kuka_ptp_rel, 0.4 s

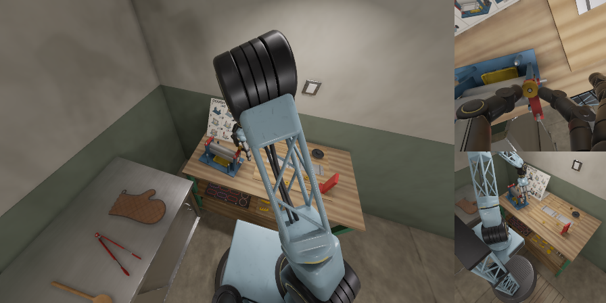R joints -54 38 -32 107 28 43 126, 617 335 1058, 1 0 -100, -49 -87 0, 23, tips 0 -24 176, 30 99 174, 0 22 178, -30 100 174. Torso joints 631. Base. Head 17 52. Camera 12 249 1774, 60 17 -79, 29 -96 1

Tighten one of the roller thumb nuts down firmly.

PTP_REL {A1 6.78, A2 -2.24, A3 8.99, A4 0.41, A5 -7.21, A6 -2.48, A7 -28.68}
GRIP(33.4)
SET_thumb({thumb_x 0.0, thumb_y -6.3, thumb_z 0.2})
SET_middle({middle_x 0.0, middle_y 4.6, middle_z 0.2})
